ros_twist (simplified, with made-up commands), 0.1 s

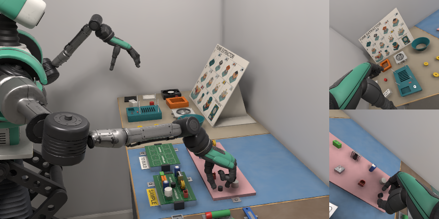R 578 -397 31, 0 0 -100, 98 -18 0, 13, tips 15 27 124, 15 67 126, 6 44 75, -10 40 66, -22 39 60. L 478 332 233, 0 0 -100, -100 0 0, 96, tips 15 12 123, 21 -106 124, 4 -106 125, -13 -107 122, -28 -104 102. Base. Camera 141 -1266 622, 28 89 -35, 95 -32 -4

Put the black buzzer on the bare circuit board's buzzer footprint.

right_twist: {linear: {x: -0.001, y: 0.003, z: -0.013}, angular: {x: 0.00, y: 0.00, z: 0.00}}
right_gripper: {position: 0.006}
right_thumb: {thumb_x: 0.000, thumb_y: 0.030, thumb_z: 0.000}
right_index: {index_x: 0.000, index_y: -0.030, index_z: 0.000}
right_middle: {middle_x: 0.000, middle_y: 0.000, middle_z: 0.000}
right_ring: {ring_x: 0.000, ring_y: 0.000, ring_z: 0.000}
right_little: {little_x: 0.000, little_y: 0.000, little_z: 0.000}
left_twist: {linear: {x: 0.000, y: 0.000, z: 0.000}, angular: {x: 0.00, y: 0.00, z: 0.00}}
left_gripper: {position: 0.096}
left_thumb: {thumb_x: 0.000, thumb_y: 0.000, thumb_z: 0.000}
left_index: {index_x: 0.000, index_y: 0.000, index_z: 0.000}
left_middle: {middle_x: 0.000, middle_y: 0.000, middle_z: 0.000}
left_ring: {ring_x: 0.000, ring_y: 0.000, ring_z: 0.000}
left_little: {little_x: 0.000, little_y: 0.000, little_z: 0.000}
cmd_vel: {linear: {x: 0.000, y: 0.000}, angular: {z: 0.00}}
